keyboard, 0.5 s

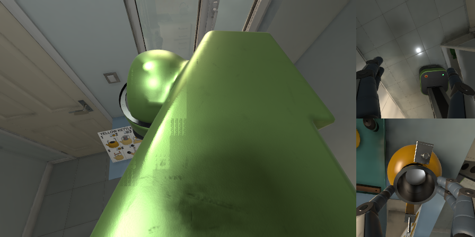R 23 876 450, 0 100 -2, 49 -2 -87, 84, tips 0 -51 145, 12 50 146, -12 50 147. L -612 823 -284, -10 99 3, 27 0 96, 126, tips 0 75 145, 12 -74 147, -12 -74 147. Base. Head -85 57. Camera 1030, 0 83 55, 100 0 0

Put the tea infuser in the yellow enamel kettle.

R> f20 x15
